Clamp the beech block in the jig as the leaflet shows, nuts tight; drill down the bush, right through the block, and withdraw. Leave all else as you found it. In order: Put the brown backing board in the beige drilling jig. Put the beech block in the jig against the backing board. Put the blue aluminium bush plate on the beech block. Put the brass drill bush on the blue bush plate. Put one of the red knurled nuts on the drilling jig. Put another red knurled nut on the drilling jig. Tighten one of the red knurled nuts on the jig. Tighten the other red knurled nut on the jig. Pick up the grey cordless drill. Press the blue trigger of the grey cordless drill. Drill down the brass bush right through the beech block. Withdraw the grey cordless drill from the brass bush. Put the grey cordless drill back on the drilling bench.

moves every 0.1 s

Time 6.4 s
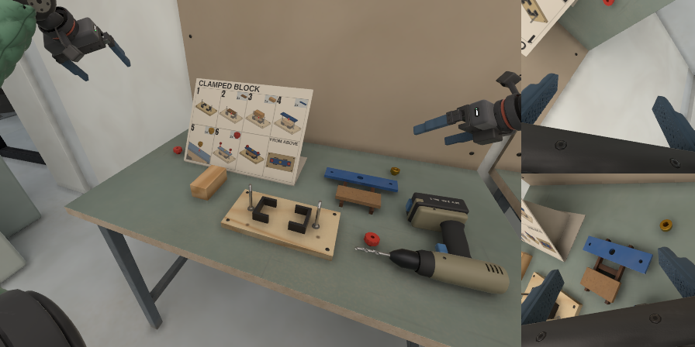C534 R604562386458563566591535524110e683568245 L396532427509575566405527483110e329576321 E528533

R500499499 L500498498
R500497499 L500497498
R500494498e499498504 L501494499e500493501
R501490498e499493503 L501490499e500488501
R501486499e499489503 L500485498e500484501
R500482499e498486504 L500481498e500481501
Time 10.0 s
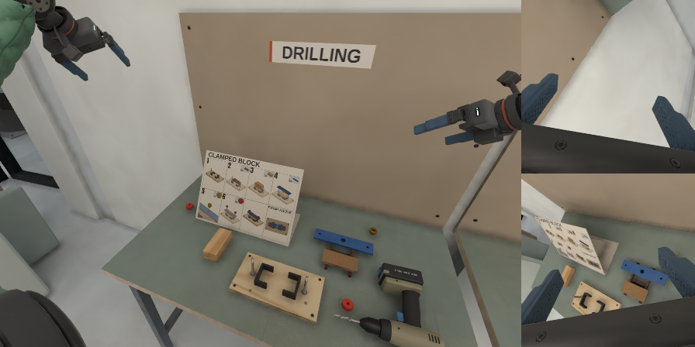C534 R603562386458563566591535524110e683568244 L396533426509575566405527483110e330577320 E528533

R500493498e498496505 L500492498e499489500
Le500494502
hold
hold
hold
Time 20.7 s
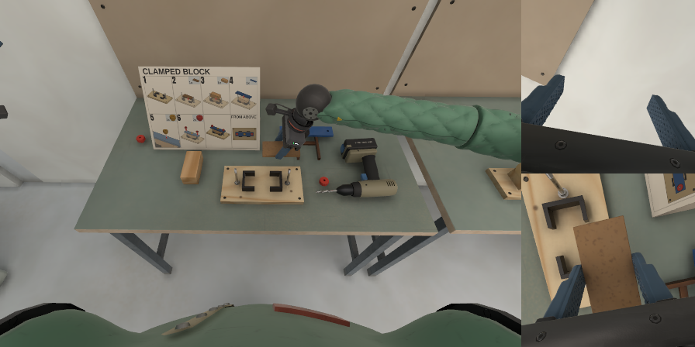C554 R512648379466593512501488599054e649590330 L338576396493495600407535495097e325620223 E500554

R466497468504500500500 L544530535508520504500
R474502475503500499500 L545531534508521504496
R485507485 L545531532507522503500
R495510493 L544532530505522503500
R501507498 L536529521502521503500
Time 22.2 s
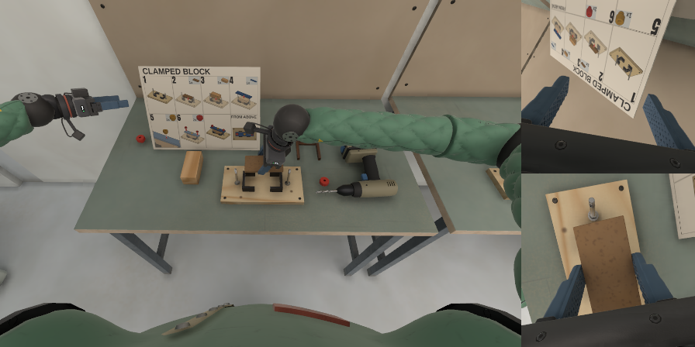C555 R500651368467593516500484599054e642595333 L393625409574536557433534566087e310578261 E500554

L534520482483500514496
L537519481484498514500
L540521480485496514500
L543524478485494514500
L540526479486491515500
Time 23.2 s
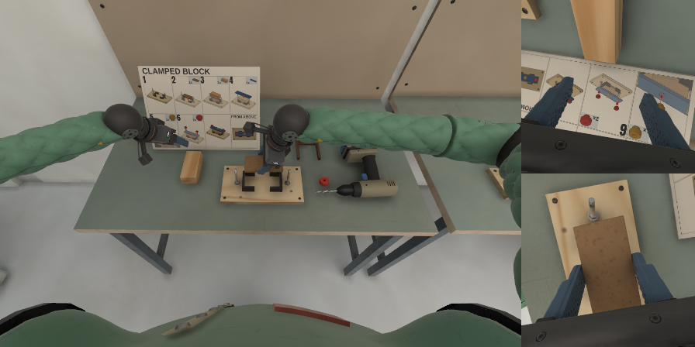C555 R500651367467593516500484599054e642595333 L430653390522585547403513523078e321590285 E500554

L526515487505482511500
L519509490505487507500
L511505493503491504500
L504501496501496502500
hold
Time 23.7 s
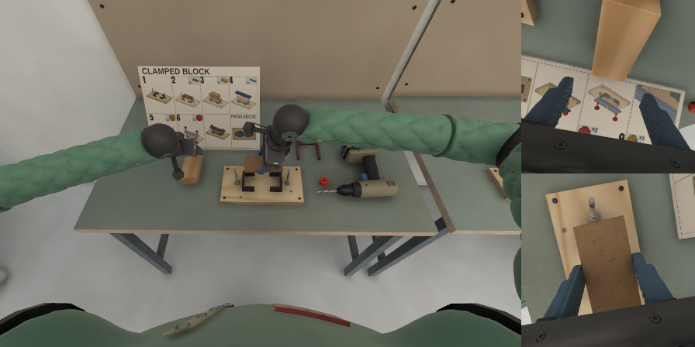C555 R500651367467593516500484599054e641595333 L438658386501584555400500501078e329602292 E500554

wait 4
L502498498
hold
L501498499
hold
hold
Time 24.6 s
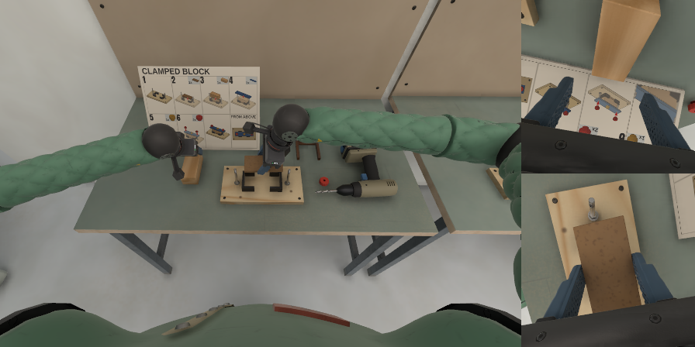C555 R500651367467593516500484599054e641595333 L438658386501584555400500502078e329602292 E500554

R500504499
R500511499
R500521499501500501500
R501527499e497512496
R501528499
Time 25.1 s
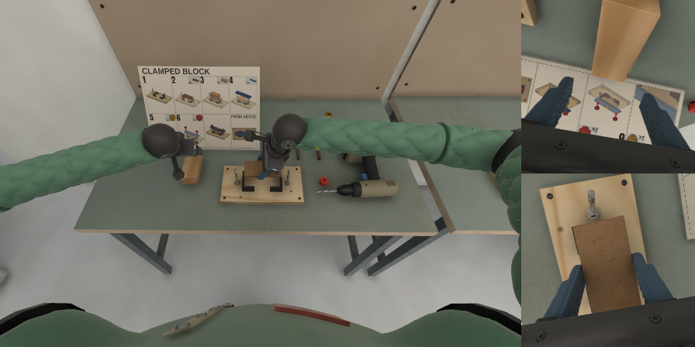C555 R500659367466593516500483599054e641599332 L438658386501584555400500502078e329602292 E500554

R501524500
R501519499
R501512498
R500507499
R500505499
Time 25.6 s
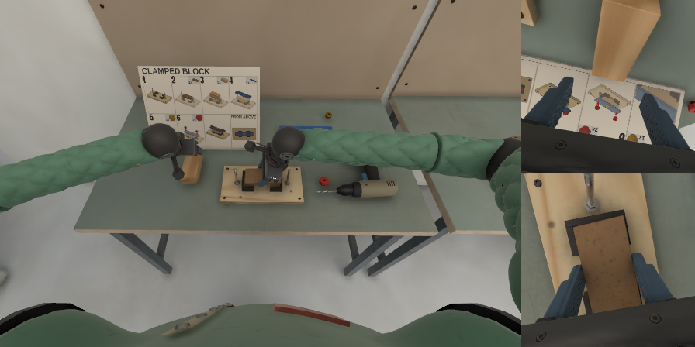C555 R500669368466593516500483599054e640604330 L438658386501584555400500502078e329602292 E500554

R499502499
R498501499
R498501499500500502500
R500501498500500504500
R501501497499500503500
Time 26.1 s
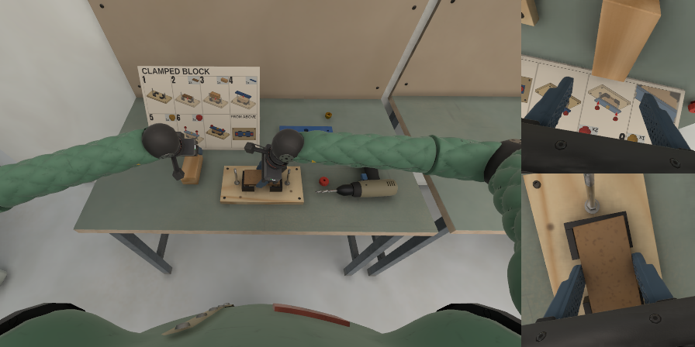C555 R499670367464592516501483599054e640605329 L438658386501584555400500502078e329602292 E500554

R501501497497500501500
R501501498495500500500
R501502498493500500500
R501503499492500500500
R501505499493500501500
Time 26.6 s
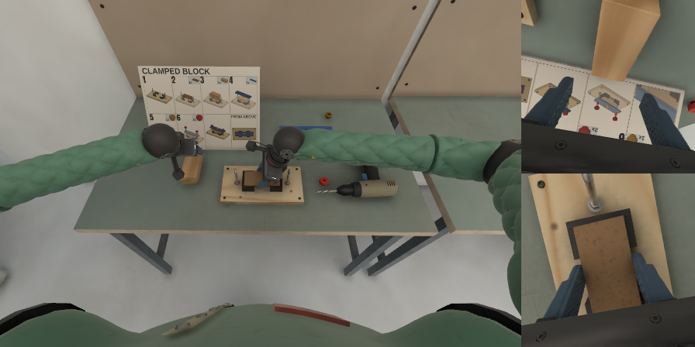C555 R499672367463593506501493600054e640605329 L438658386501584555400500502078e329602292 E500554

R501505499495500501500
R501506500497500500500
R501506500
R501505499
R501504499500500500500
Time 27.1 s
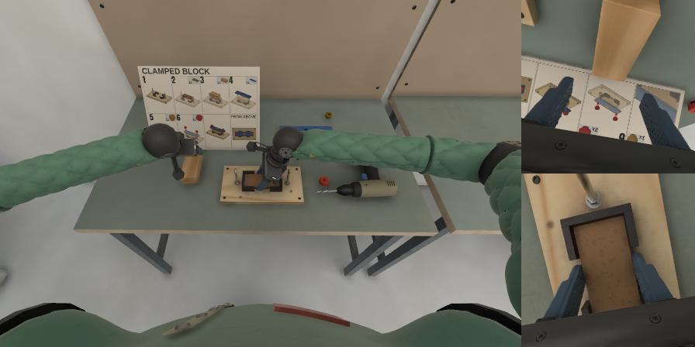C555 R499676367463593502501499600054e639606329 L438658386501584555400500502078e329602292 E500554

R501503499e497499503
hold
hold
R501499499
hold
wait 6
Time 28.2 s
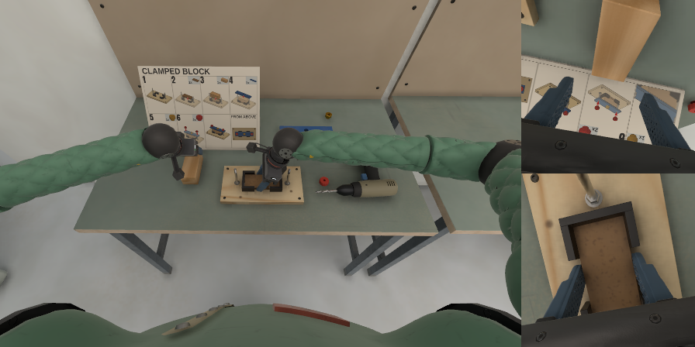C555 R499677367463593501501499600054e639606330 L438658386501584555400500502078e329602292 E500554

R501498499500500500520
hold
hold
hold
R500499499
hold
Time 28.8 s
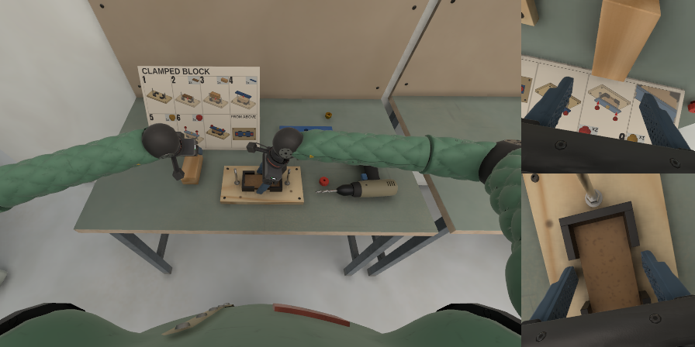C555 R499676367463593501501499600074e638606330 L438658386501584555400500502078e329602292 E500554

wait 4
R502499499
hold
hold
L501499499
L500505499
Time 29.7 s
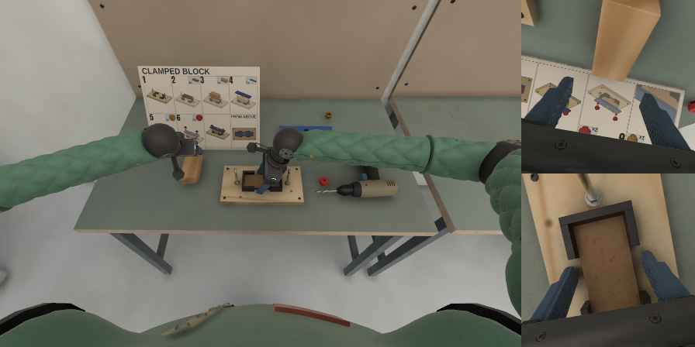C555 R499677367463593501501499600074e639606330 L438658386501584555400500502078e329602292 E500554

L499513499
L499520499
L500524499
L501524499
L501522499
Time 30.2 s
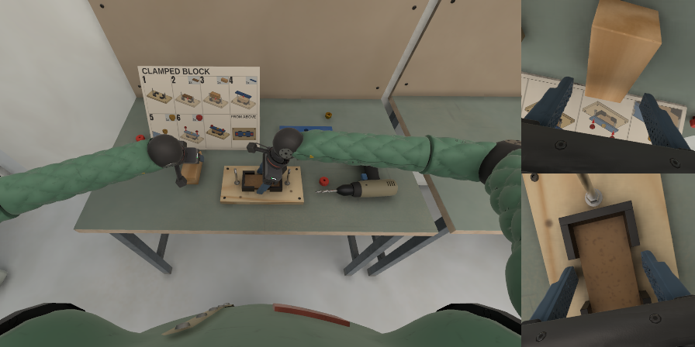C555 R499677367463593501501499600074e639606330 L438669386501584555400500502078e330607291 E500554

L501518499
L501513499
L500507499e503502504
hold
hold
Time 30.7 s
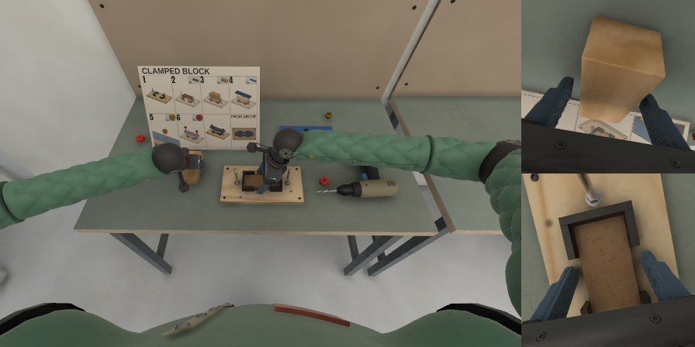C555 R499676367463593501501499600074e639606330 L438675386501584555400500502078e331608290 E500554

L501498499500500501472
hold
hold
hold
hold
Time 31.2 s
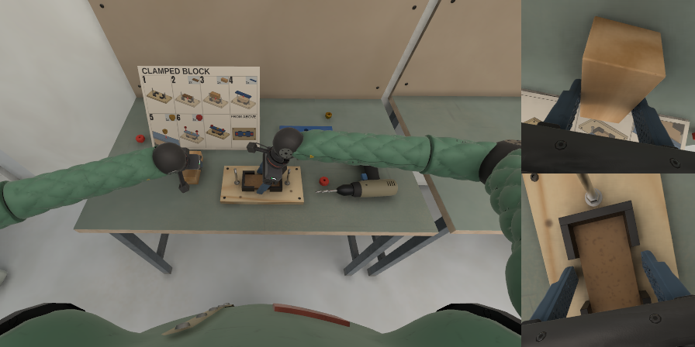C555 R499676367463593501501499600074e639606330 L438675386500584555400499502055e331609291 E500554

hold
L501498499500500500494
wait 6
R500493499 L501490499
R500485499 L501480499
R501473499 L501468499
R501464499 L502458498501501500500
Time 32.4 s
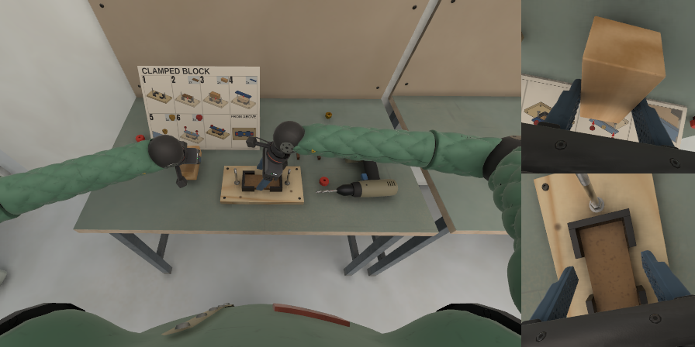C555 R499669367463593501501499600074e639603330 L438666385501584555400500502055e330606291 E500554

R501456499 L507451497500504500500e497482510
R502450501500500500497 L515447496499509501500e499480516
R508452508500500501497 L532457491497521504500
R515459518 L549471486495533506500
R525477532499500502500 L562482482496541506500
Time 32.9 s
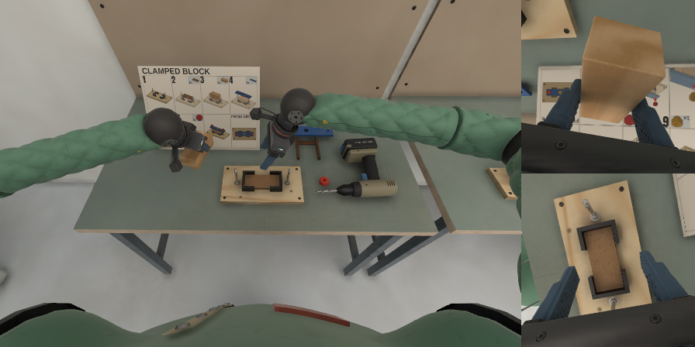C555 R503646373462592502501499600071e644593333 L453646381514587548407495537055e331598299 E500554

R532496541499500503500e514490492 L567488481497544505500e523498537
R536507546500500504500e513495491 L568492479499546504500e526498538
R535509545501500503500 L566491480501545502500e527498537
R536511546500500503500 L566491479504546500500e530501536
R535510545500500503500 L563492480505543499500e531501535
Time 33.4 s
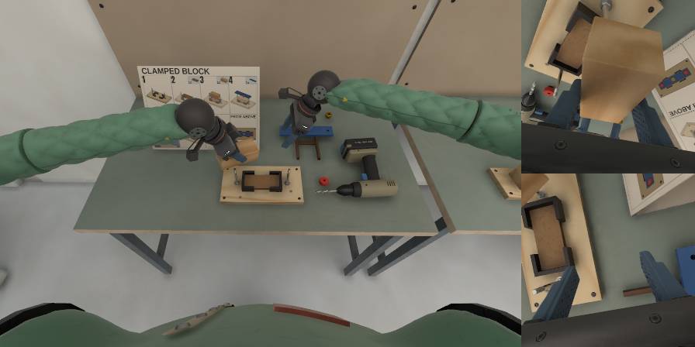C555 R521651397456590500501500600071e650589327 L487641371541587526465488593055e343597317 E500554

R534511545500501503500 L554496482505538498500e529502530
R535511546501501503500 L545499485505531497500e525503524
R533510543501500503500 L525506491503518497500
R532509542501500502500 L510511495
R526508535500500502500 L501508498501502499500
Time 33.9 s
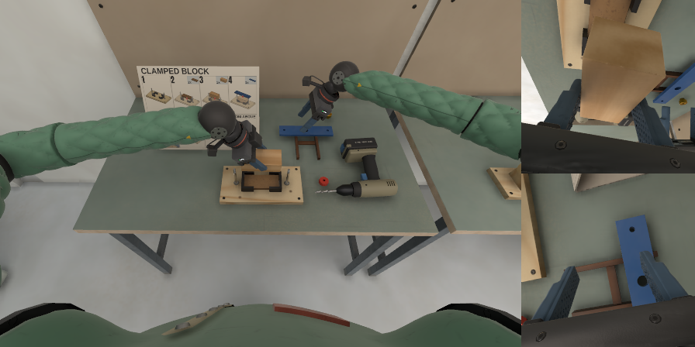C555 R539657420452588501501500600071e650591326 L503644366551585513501484599055e352599326 E500554

R521506529500501502500
R515504521 L499499499500500500500
R510502514
R505500506501500500500
hold
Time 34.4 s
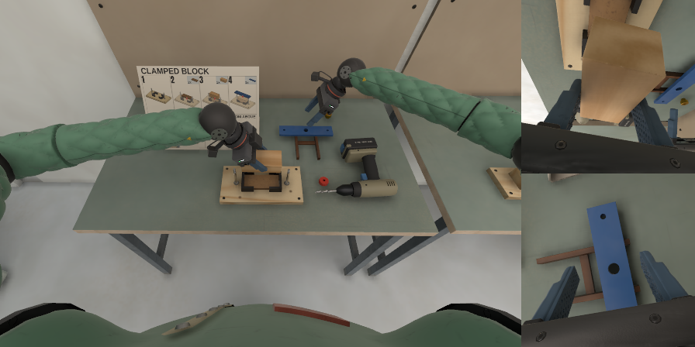C555 R545659429450587501502500600071e648592327 L503645366551585513501484599055e353599326 E500554

hold
hold
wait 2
R498498500
L498499499
hold
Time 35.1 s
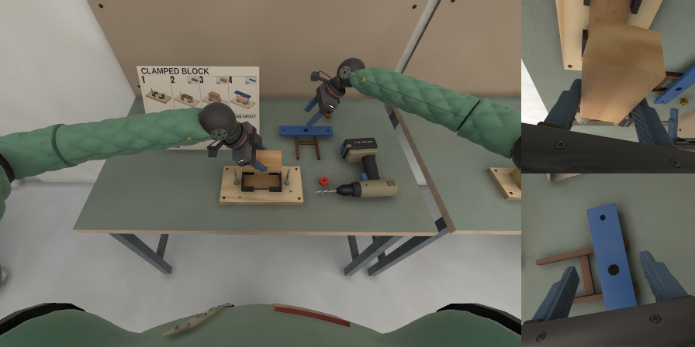C555 R545659429450587501502500600071e648592328 L503645366551585513501484599055e353599326 E500554

hold
hold
L500503498
L500509498
L500519499
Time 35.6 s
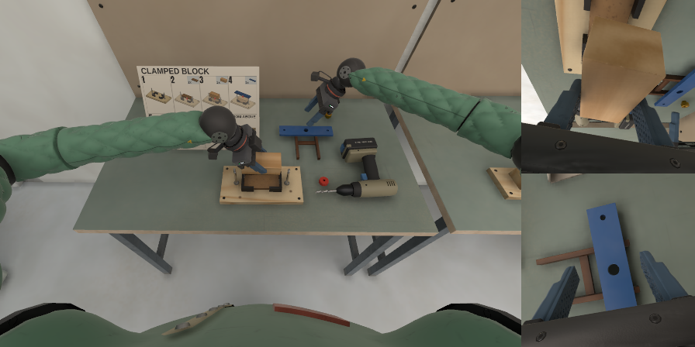C555 R545659429450587501502500600071e648592328 L503648366551585513501483599055e353601325 E500554

R499498499 L499526499
L499528499
L499525499
L499518499
L499511498
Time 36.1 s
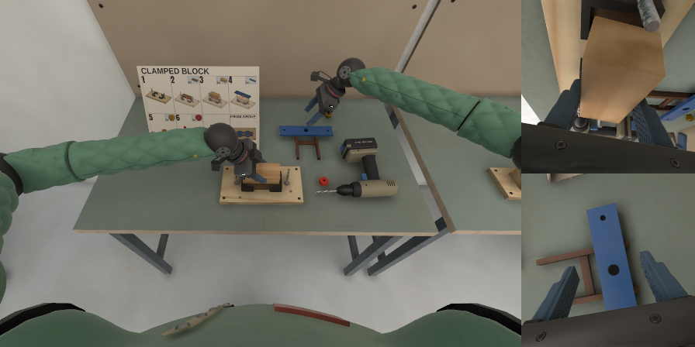C555 R545659429450587501502500600071e648592328 L503661366551585513501484599055e354607322 E500554

L500507499
L500504499e504500503
L501502499
L502500499
L501500498500500498500
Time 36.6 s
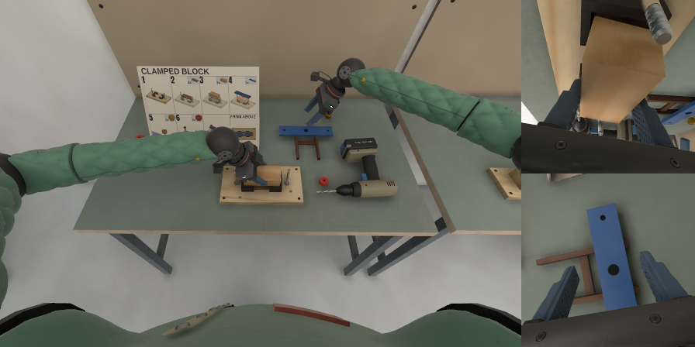C555 R545659429450587501502500600071e648592328 L503664366551585513501484599055e355608322 E500554

L499500498500500496500
L498501498499500497500
L499501497497500499500
L499501498495500500500
L500502499494500500500
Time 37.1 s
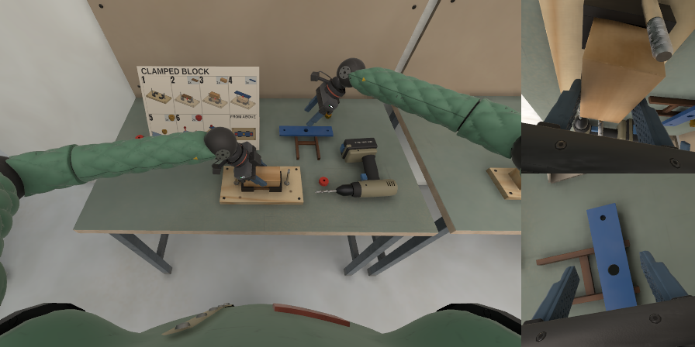C555 R545659429450587501502500600071e648592328 L503665366554584509501489599055e354608321 E500554

L500503499492500500500
L499504500492500500500
L499504500494500500500
L499503499497500500500
hold
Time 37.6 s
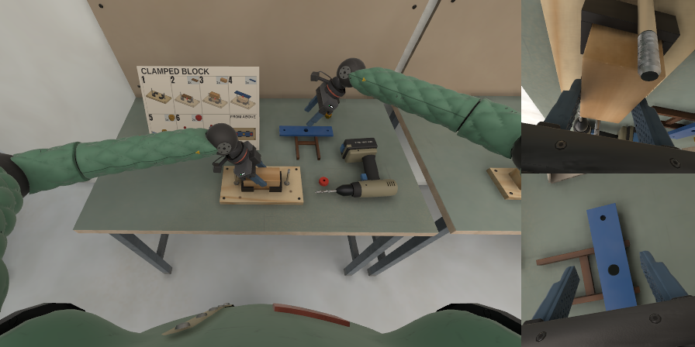C555 R545659429450587501502500600071e648592328 L503668366555584500501499600055e355608322 E500554

hold
hold
L499498499500500500500
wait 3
L500499499500500500520
hold
hold
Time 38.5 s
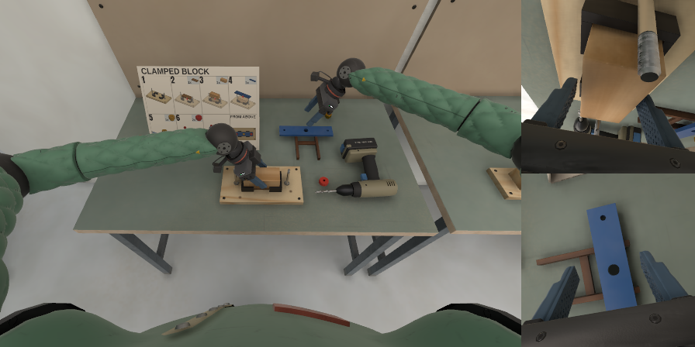C555 R545659429450587501502500600071e648592328 L503668366555584500501499600075e355609323 E500554

hold
hold
hold
R499505499
R499513499
R499521499
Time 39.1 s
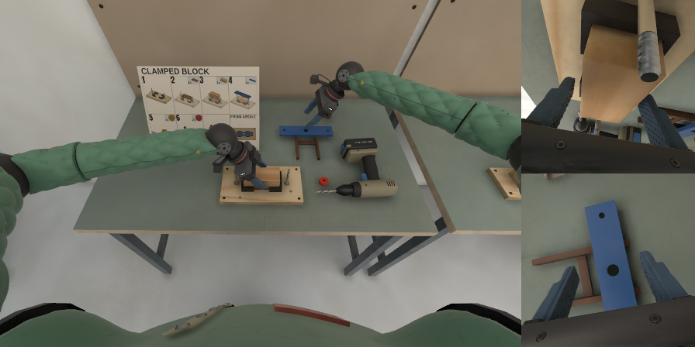C555 R545663429450587501502500600071e647593328 L503668366555584500501499600075e355609323 E500554

R499525499
R500526499
R499521500500500500500
R499517499
R500513499
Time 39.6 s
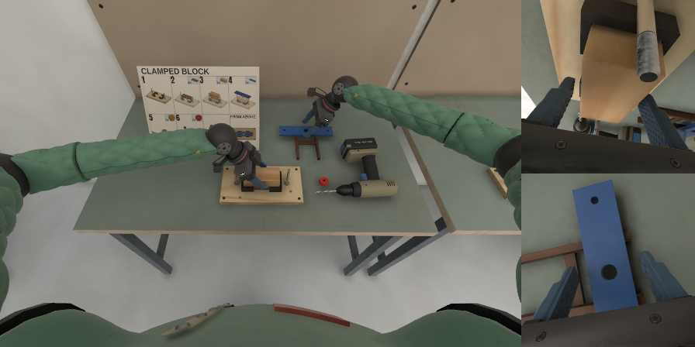C555 R545675429450587501502500600071e644599327 L503668366555584500501499600075e355609323 E500554

R500506499
hold
hold
R500499499500500500473
hold
hold
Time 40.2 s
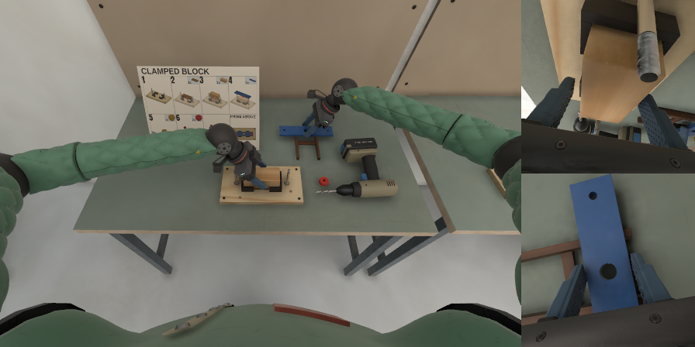C555 R545677429450587501502500600050e644600327 L503668366555584500501499600075e355609323 E500554

R499498499
hold
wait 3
R499490499 L499492499
R499480499 L500483499
R500467499 L500471498
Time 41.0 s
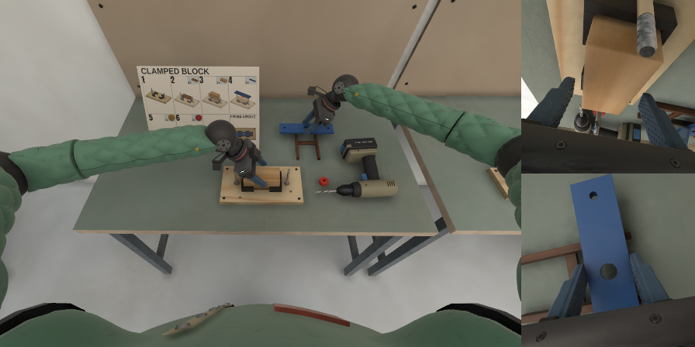C555 R544672429450587501502500600050e644599327 L503663366555584500501499600075e355607323 E500554

R500457497 L498462498
R495450492 L493454498500498500500
R487451483 L485454497499496500500
R477461469e505487501 L467463496499492501500e474476488
R469475456 L450476496500489501500
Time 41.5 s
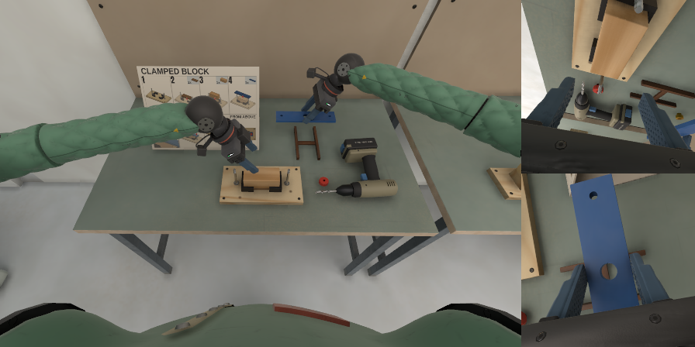C555 R538651420450587501502500600050e650590326 L493643365553584505492499600075e347597321 E500554

R463486450 L442488495500487500500
R462491447 L438494494500485500500
R462493447 L438496494500485500500
R463494448 L439496495500485500500e463476452
R462494447 L438497494500485500500e464472449
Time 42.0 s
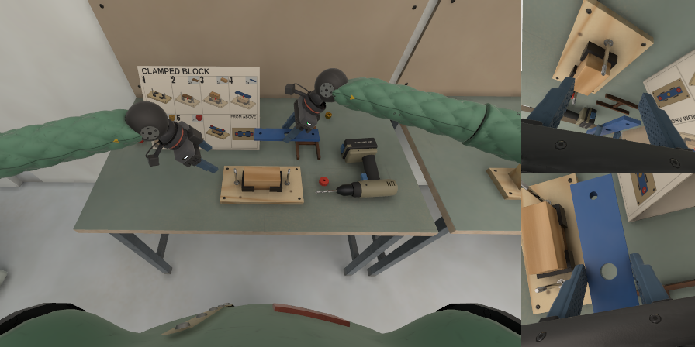C555 R519647393450587501502500600050e653590325 L461640363551584519466499594075e324586296 E500554

R463493447500499501500 L439497494500485500500e469472450
R464494447 L439496494500485499500
R466496451 L442496495501486499500
R473505460e486511508 L450496495501488499500
R482514472 L461497496500490499500
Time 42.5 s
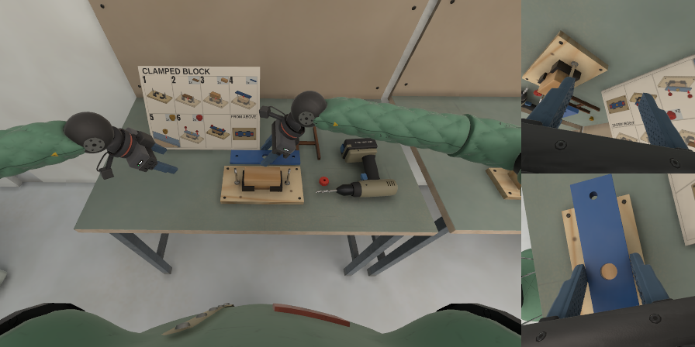C554 R502647370450587501501499600050e649595328 L432639361546583532444500583075e310570269 E500554

R492518485 L472497498500493499500
R498515495 L482498498500495500500
R501508499 L492498498
hold
R501498498
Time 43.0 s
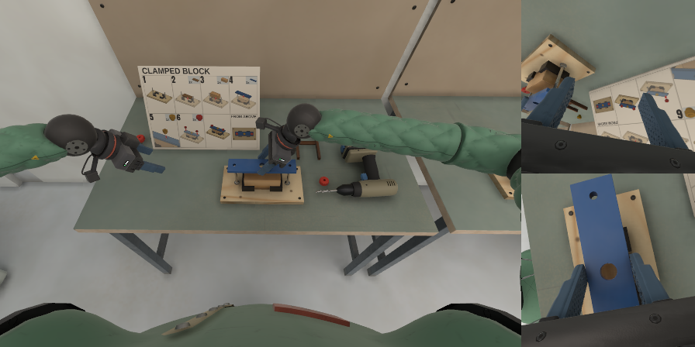C555 R500653367450586501501500600050e647598327 L425638361544583534439500579075e308565261 E500554

hold
hold
L501499499
R502498499 L502499499
R503498499 L503499499
hold
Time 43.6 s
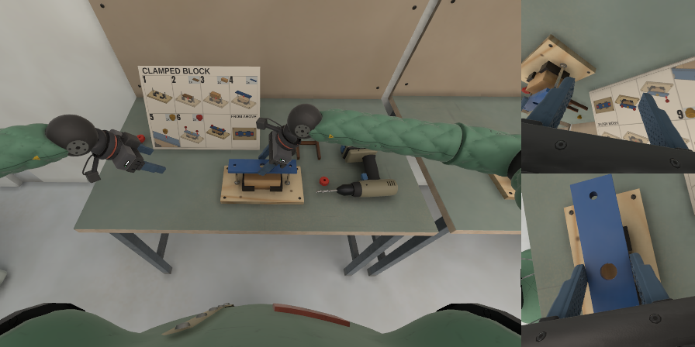C554 R500653367450586501501500600050e648598327 L425638361544583534439500579075e308565261 E500554

hold
hold
R501499499
R501502500
R501504500
R501504499
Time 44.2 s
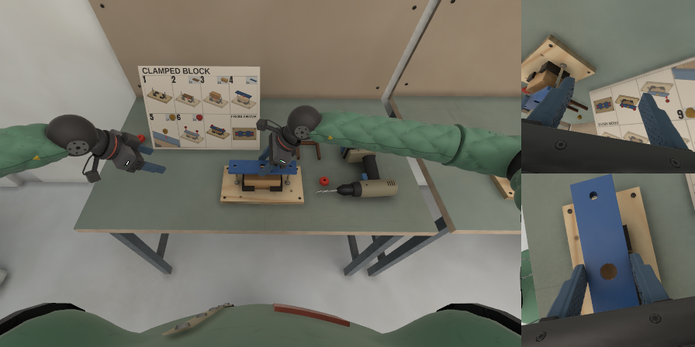C554 R500655367450586501501500600050e647599326 L425638361544583534439500579075e308565261 E500554

R501503499500500500500
R501503499
R501504499
R501504499
R501504499
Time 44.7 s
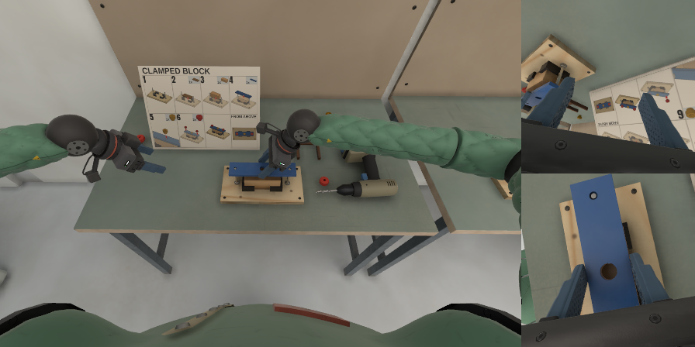C554 R500658367450586501501500600050e647600326 L425638361544583534439500579075e308565261 E500554

R501504499
R501504499
R501503499
R501503499
R501504499
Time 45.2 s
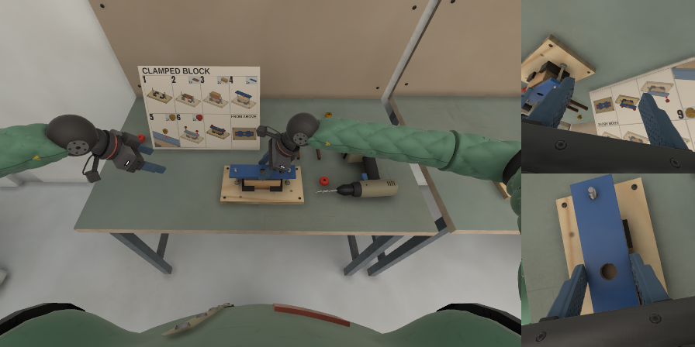C554 R500661367450586501501500600050e647602325 L425638361544583534439500579075e308565261 E500554

R501504499
R501502499
hold
hold
R501498499
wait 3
R501499499500500500520
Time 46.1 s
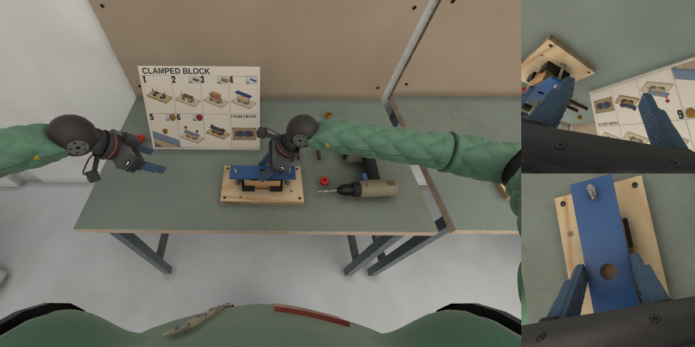C554 R500662367450586501501500600050e647602325 L425638361544583534439500579075e308565261 E500554

hold
hold
hold
hold
hold
R500492499
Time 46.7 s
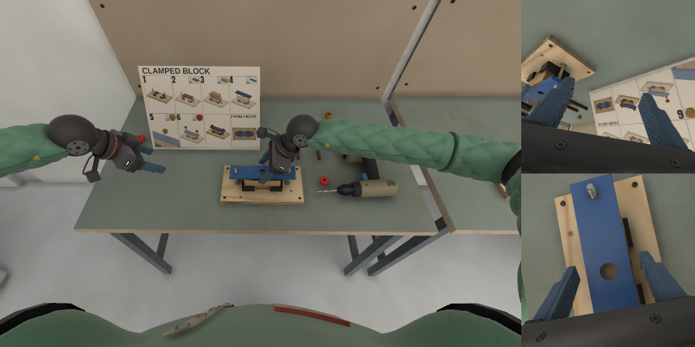C554 R500662367450587500501500600070e647602325 L425638361544583534439500579075e308565261 E500554

R500483499500500500495
R501471500
R504464502500501500489
R514464514500504500500
R524472528500507500496
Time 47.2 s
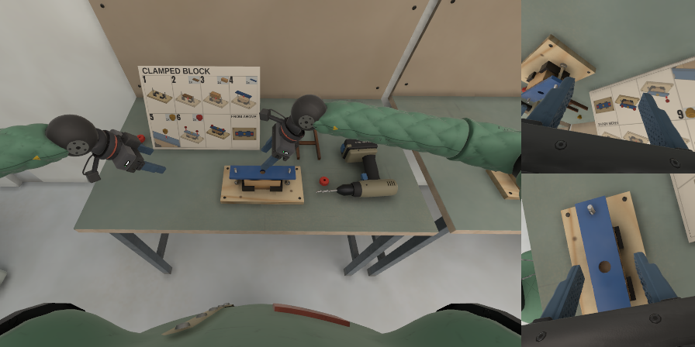C554 R504647372450587503505500600055e649596327 L425638361544583534439500579075e308565261 E500554

R534487540500510500500e513485495
R539501546500511499496
R542508549500512499500
R541509548501512500500
R540509547501512500500
